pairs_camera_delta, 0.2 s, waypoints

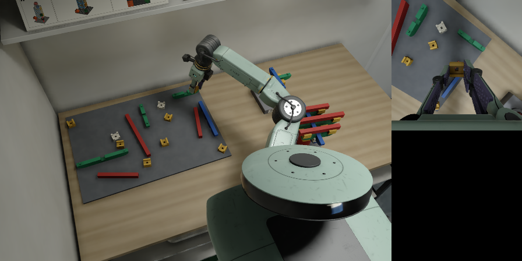R -4 -183 1446, -20 46 87, 56 -67 48, 29. Base. Camera 1250, 1 -58 -81

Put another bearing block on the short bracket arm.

position x=+100 y=-30 z=+10 rotation rx=-0.2 ry=+6.1 rz=+8.2 grip=-29 | base forward=-1 left=+0 turn_left=+0.0
